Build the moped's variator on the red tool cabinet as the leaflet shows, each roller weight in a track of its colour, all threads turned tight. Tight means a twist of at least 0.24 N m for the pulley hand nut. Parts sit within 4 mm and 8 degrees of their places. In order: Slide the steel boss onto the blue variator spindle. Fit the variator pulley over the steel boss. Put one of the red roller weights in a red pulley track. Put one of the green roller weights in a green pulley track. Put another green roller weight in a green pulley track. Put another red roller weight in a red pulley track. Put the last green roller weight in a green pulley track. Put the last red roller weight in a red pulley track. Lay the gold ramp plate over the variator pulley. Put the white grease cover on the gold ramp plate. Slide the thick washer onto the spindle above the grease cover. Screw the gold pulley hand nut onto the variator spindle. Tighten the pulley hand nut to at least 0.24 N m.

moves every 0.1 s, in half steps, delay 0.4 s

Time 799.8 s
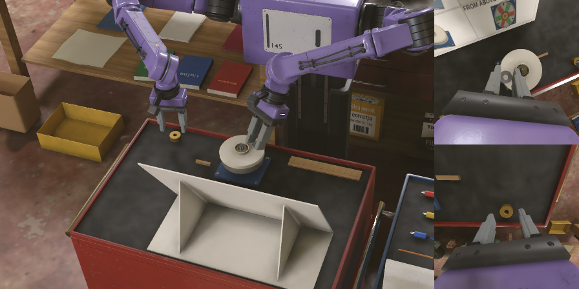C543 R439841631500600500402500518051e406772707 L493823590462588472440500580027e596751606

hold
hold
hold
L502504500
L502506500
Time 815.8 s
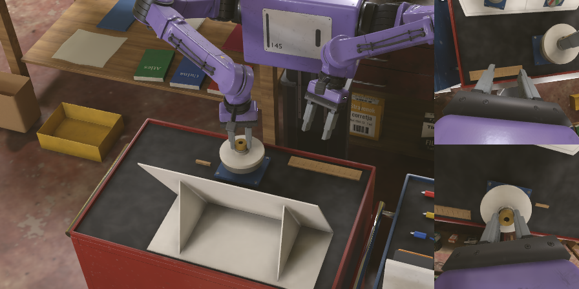C543 R486829597500600499401500510031e434757660 L535820594471588463421500561050e633753619

R500500502500644498500
R500500502500644498500
R500500500500644498500
R500500500500646500500
R500500500500646500500
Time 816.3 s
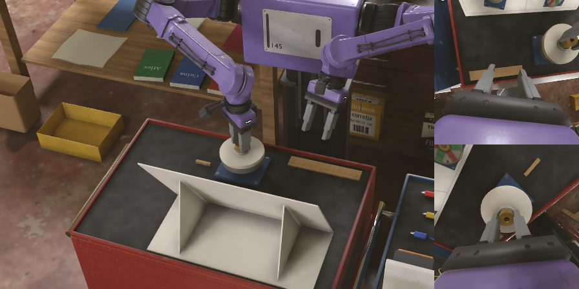C543 R486829597499600499450500586031e434757660 L535820594471588463421500561050e633753619

R500500500500646500500
R500500500500620498500
R500500500500576498500
hold
hold
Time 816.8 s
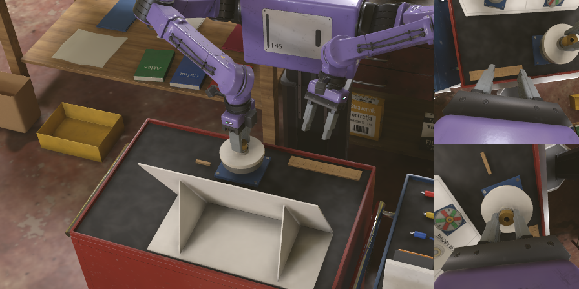C543 R486829597499600500558501582031e434757660 L535820594471588463421500561050e633753619

hold
hold
R500500502500500500510
R500500502500500500509
hold
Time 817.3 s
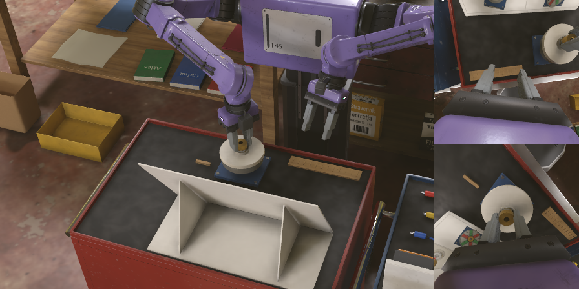C543 R486829597500600499587500549031e434757660 L535820594471588463421500561050e633753619

hold
R500498500500492500500
R500500500500454500500
R500500500500410502500
R500500500500376502500
R500500500500360502500
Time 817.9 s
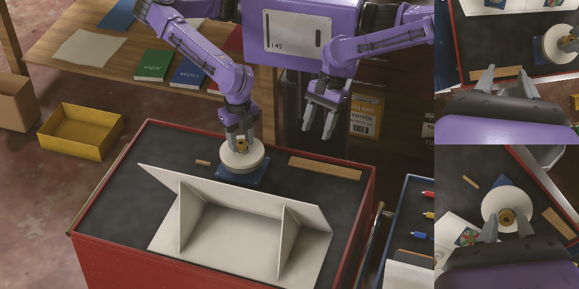C543 R486829597500600499587500549040e434757660 L535820594471588463421500561050e633753619

R500500500500356500500
R500500500500356500500
R500500500500356500500
R500498500500354502500
R500498500500354502500
